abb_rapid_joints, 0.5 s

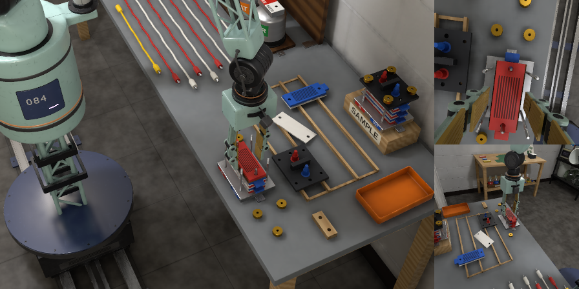R joints -39 49 114 1 18 40, 571 448 99, -1 0 -100, -2 -100 0, 66. Torso joints 233. Base. Camera 1538 -121 1428, -59 29 -75, 45 89 -1
MoveAbsJ [-39.4,49.1,113.5,1.0,17.7,39.7], vmax, fine, tool0;
g_MoveTo 66.2;
Set_torso [232.9];
Set_base [0.0,0.0,0.0];

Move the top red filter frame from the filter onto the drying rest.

MoveAbsJ [-39.5,49.3,113.7,0.5,16.9,40.0], vmax, fine, tool0;
g_MoveTo 44.2;
